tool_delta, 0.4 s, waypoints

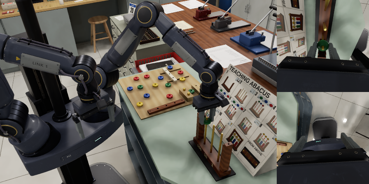R -191 573 643, 0 100 0, -77 0 -63, 110. L 219 701 782, 0 100 0, -95 0 -32, 35. Base. Camera 1613, -5 57 82, 100 9 0

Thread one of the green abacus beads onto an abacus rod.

R500500500500500500500 L500500553500500500517 B500500500
